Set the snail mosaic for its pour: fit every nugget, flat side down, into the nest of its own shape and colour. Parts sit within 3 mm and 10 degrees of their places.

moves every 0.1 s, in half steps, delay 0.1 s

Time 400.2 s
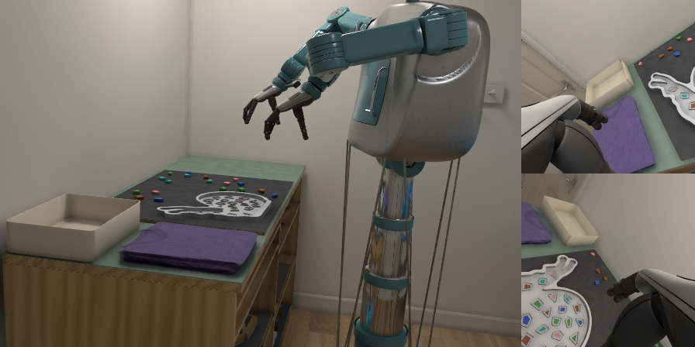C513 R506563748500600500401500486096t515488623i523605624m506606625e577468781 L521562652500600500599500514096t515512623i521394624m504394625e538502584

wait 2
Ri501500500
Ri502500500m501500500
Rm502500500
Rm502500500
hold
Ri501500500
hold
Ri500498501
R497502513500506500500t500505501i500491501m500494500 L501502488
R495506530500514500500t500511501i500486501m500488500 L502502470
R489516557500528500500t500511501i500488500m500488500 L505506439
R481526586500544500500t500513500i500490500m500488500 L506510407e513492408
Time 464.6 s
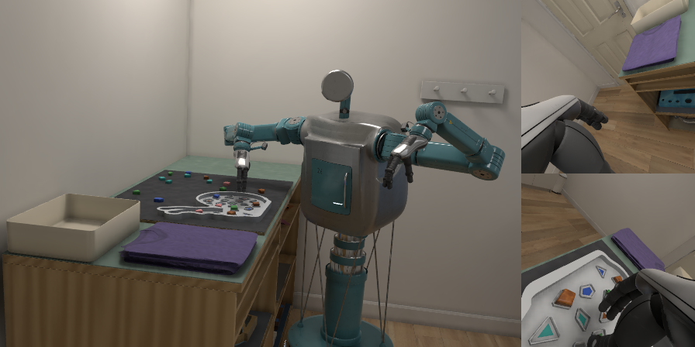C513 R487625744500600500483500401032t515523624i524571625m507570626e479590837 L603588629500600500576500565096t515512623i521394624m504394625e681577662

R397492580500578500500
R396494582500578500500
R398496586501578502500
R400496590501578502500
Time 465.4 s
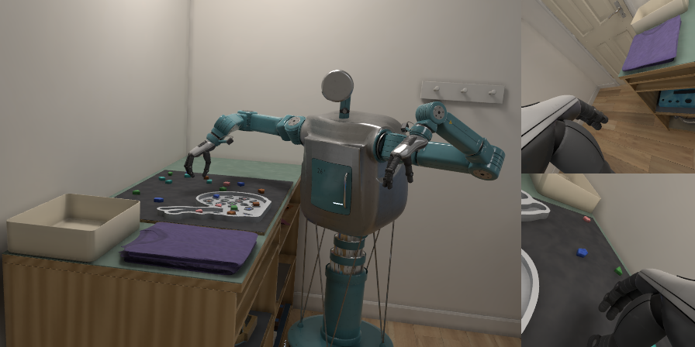C513 R443623781500600499403499477032t515523624i524571625m507570626e492576857 L603588629500600500576500565096t515512623i521394624m504394625e681577662

R413506601501578502500
R415506602501578502500
R420508602502578499500
R423512600502578499500
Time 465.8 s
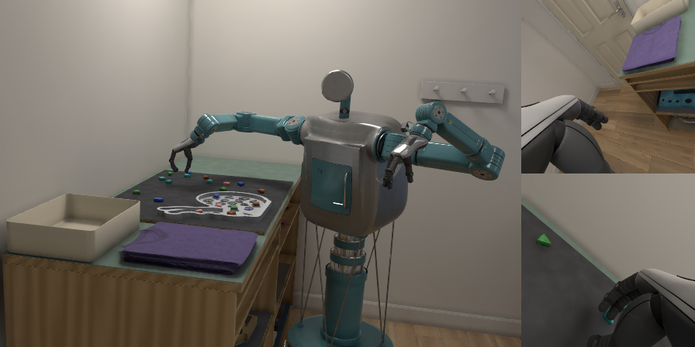C513 R424623803500600499406500535032t515523624i524571625m507570626e491577855 L603588629500600500576500565096t515512623i521394624m504394625e681577662

R427514598503576501500e470528464
R433514593503570501500e466524457
R451510570503554501500
R470508542502534499500
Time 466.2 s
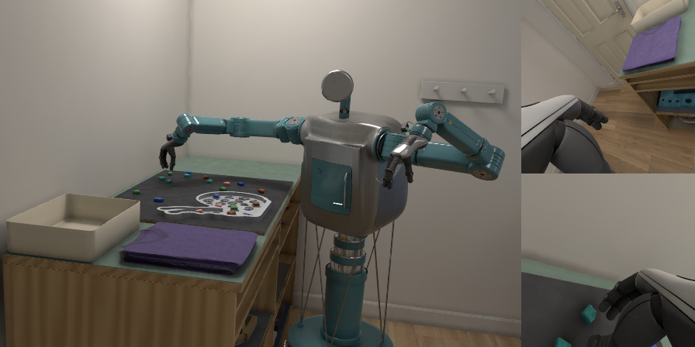C513 R408625824500600500438500578032t515524624i524570625m507570626e485582848 L603588629500600500576500565096t515512623i521394624m504394625e681577662

R487504518502516499500
R496502505
R499502498501500502500
hold
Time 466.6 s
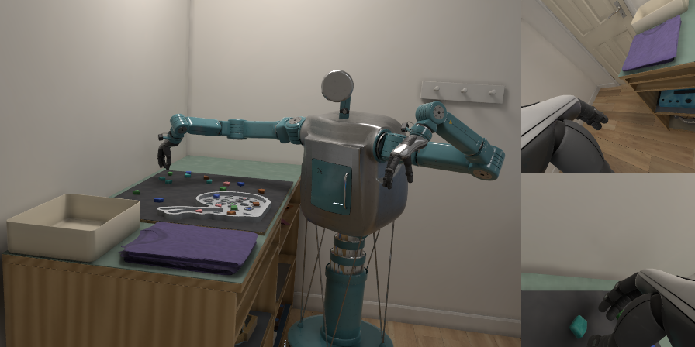C513 R405626828500600500447500585032t515524624i524570625m507570626e482584844 L603588629500600500576500565096t515512623i521394624m504394625e681577662

hold
R488520499500496500500
R478540500499494498500
R479550499
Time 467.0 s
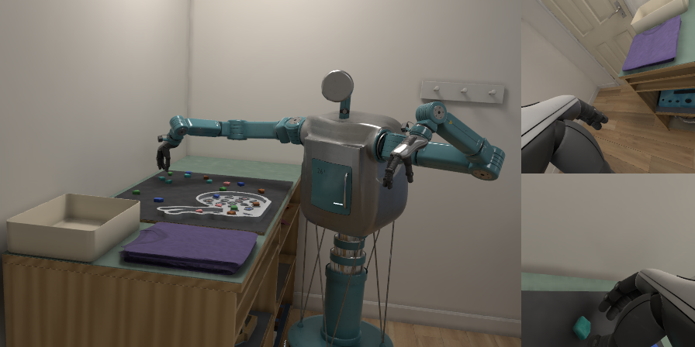C513 R404629828500600500446500584032t515524624i524570625m507570626e482585843 L603588629500600500576500565096t515512623i521394624m504394625e681577662

R488548499500498500500t500502500i500497500m500496500
R496534500t500505500i500495500m500494500
R500518500i500495500m500494500
R500506500t500504500i500495500m500495500
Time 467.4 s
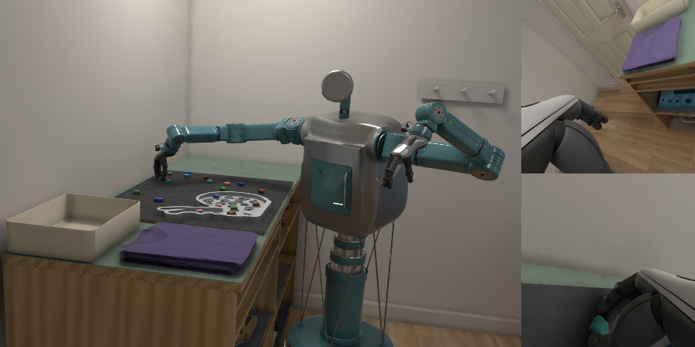C513 R401638828500600500445500583025t515526624i524567625m507566626e481588841 L603588629500600500576500565096t515512623i521394624m504394625e681577662

R500502500t500504500i500495500
Rt500501500i500499500m500498499
Rt500504499i499499499m500497498
R499498498
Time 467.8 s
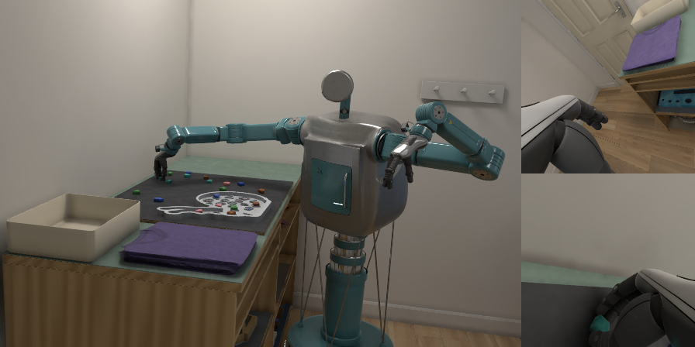C513 R402638828500600500445500583020t515528625i524564626m507563626e481588841 L603588629500600500576500565096t515512623i521394624m504394625e681577662

R500482500t500506499i499497500m499496499
R501466497500498500500t500505499
R508456485500486500500
R518454464500472500500i500498499
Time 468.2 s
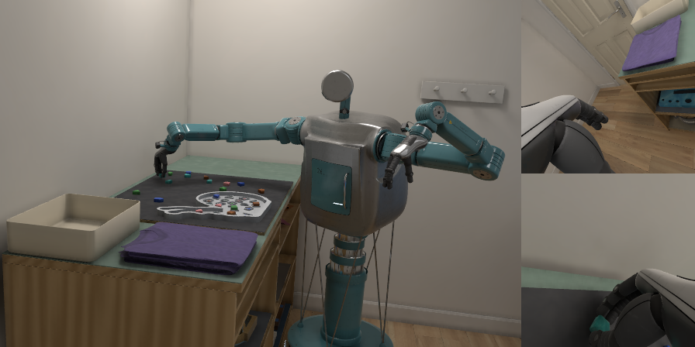C513 R402633827500600500443500582019t516529625i523563626m506563626e481587841 L603588629500600500576500565096t515512623i521394624m504394625e681577662

R531456437500452500500
R541462414500432500500
R547476404500424500500
R550488400499422498500
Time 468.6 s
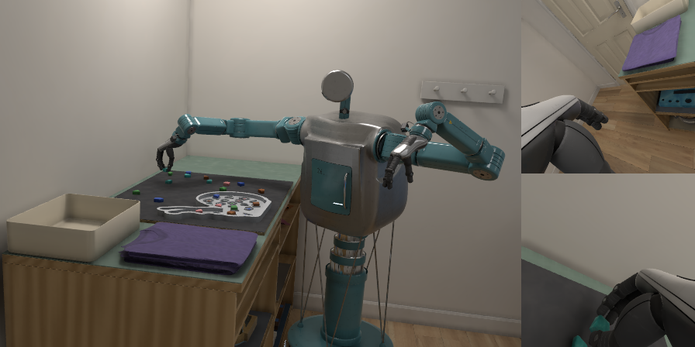C513 R409625812499600501415499553019t516529625i524563625m506562626e484583847 L603588629500600500576500565096t515512623i521394624m504394625e681577662

R549494398499420498500
R548494397499418498500
R548494397499420498500
R548496397499420498500
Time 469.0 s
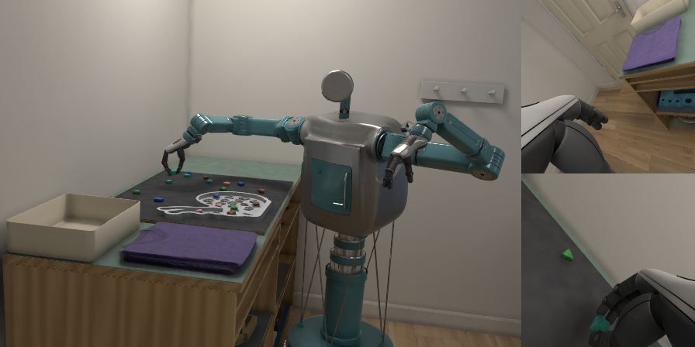C513 R420623791500600501400500496019t516529625i524563625m506562626e487581851 L603588629500600500576500565096t515512623i521394624m504394625e681577662

R546498398497420499500
R547498399497420499500
R548498397499420498500e476516467
R548500397499420498500
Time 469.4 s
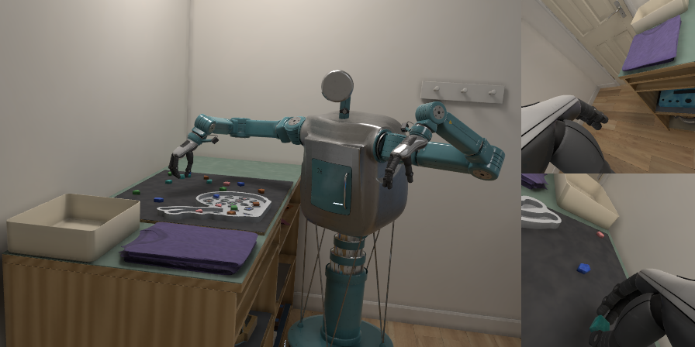C513 R431622769500600501419500441019t516529625i524563625m506562626e485583848 L603588629500600500576500565096t515512623i521394624m504394625e681577662

R546500398497420499500t499505499
R547502399497420499500
R547504399500420500500
R547504399500420500500
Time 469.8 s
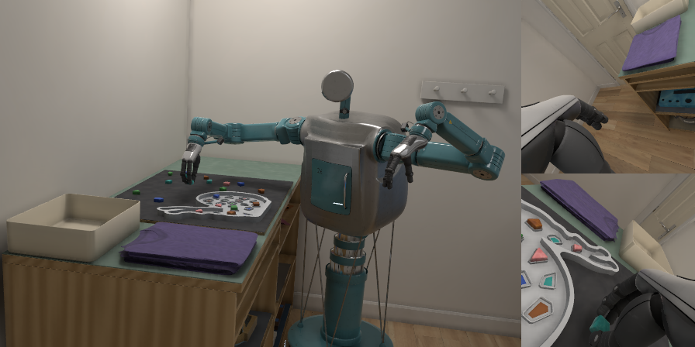C513 R442622747500600500467500406019t515529625i524563625m506562626e478588836 L603588629500600500576500565096t515512623i521394624m504394625e681577662

R549506398500422500500
R549506398498422501500
R547506399498420501500
R547508399500422500500
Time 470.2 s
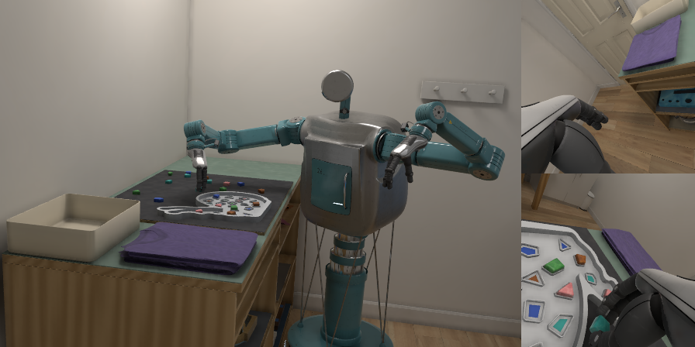C513 R453624725500600500526500403019t515529625i524563625m506562626e473594814 L603588629500600500576500565096t515512623i521394624m504394625e681577662

R546510402500424500500
R545508407501428502500
R534506431499444503500
R522504455498464501500
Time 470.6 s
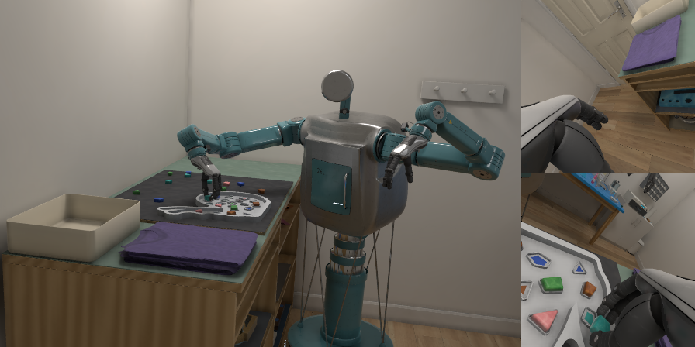C513 R463625705500600500573500431019t515529625i524563625m506562626e474593783 L603588629500600500576500565096t515512623i521394624m504394625e681577662

R508502480500484500500
R502502495501496502500
hold
hold
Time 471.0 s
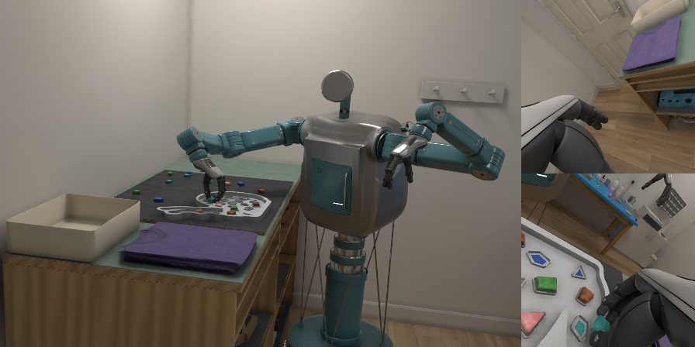C513 R465626701500600500580500440019t515529625i524563625m506562626e477590773 L603588629500600500576500565096t515512623i521394624m504394625e681577662

R510520502500494500500
R519540506499488498500e501518506
R516542505499490498500
R509532504500496500500
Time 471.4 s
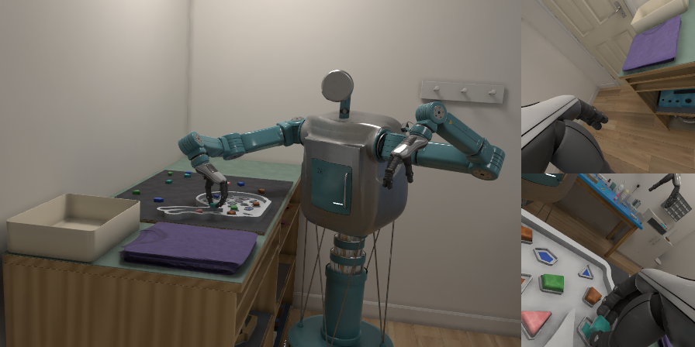C513 R468632702500600500583500444019t515529625i524563625m506562626e477592774 L603588629500600500576500565096t515512623i521394624m504394625e681577662

R505524502
R502516499
R500512500
R500510500
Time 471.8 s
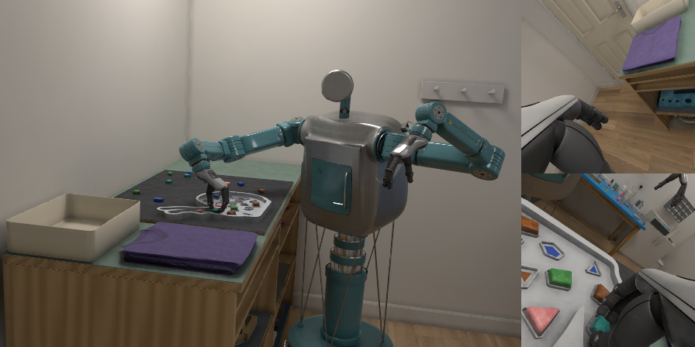C513 R469636702500600500584500445019t515529625i524563625m506562626e478595775 L603588629500600500576500565096t515512623i521394624m504394625e681577662

hold
hold
Rt499504499i500499500m500499500
Rt500501500
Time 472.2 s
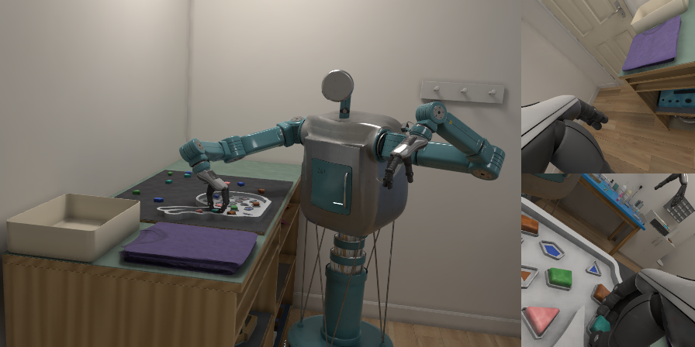C513 R469636702500600499584499445019t515528625i524563625m506562625e478596775 L603588629500600500576500565096t515512623i521394624m504394625e681577663

Rt500499500i500501500m500501500
Rt500499500
Rt500498500i500503500m500503500
Rt500498500i500503500m500504501
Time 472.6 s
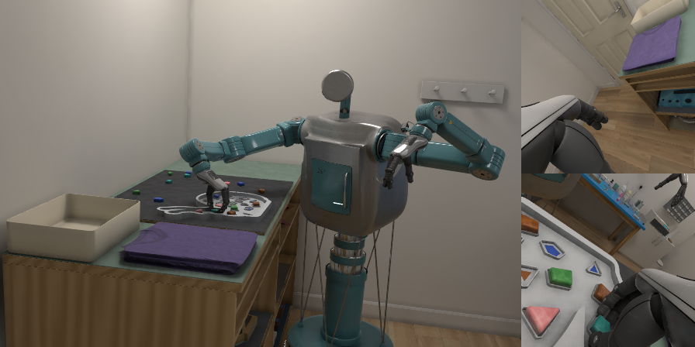C513 R469636702500600499584499445021t515527625i524564625m506562624e478596775 L603588629500600500576500565096t515512623i521394624m504394625e681577663

Rt500497500i500503500m500505501
Ri500502500m500505502
Rm500506502
Rm500507502
R500500500t500499500i500502500m500509502
